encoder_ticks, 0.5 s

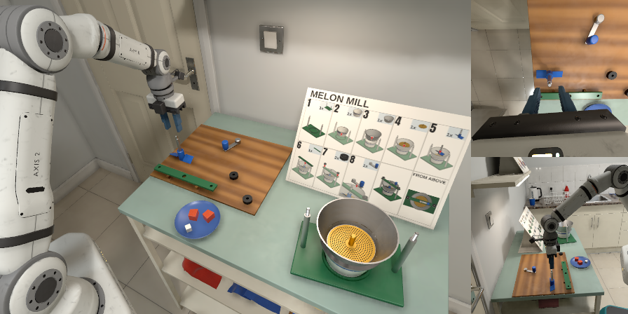R joints -34 34 91 0 55 9, 543 319 155, 1 0 -100, 42 -91 0, 36. Torso joints 525. Base. Camera 224 -432 693, 45 60 -66, 75 -66 -8
1666,2430,3086,2044,2674,2153,36,525,0,0,2048

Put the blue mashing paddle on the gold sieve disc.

1666,2459,3104,2045,2626,2152,36,525,0,0,2048
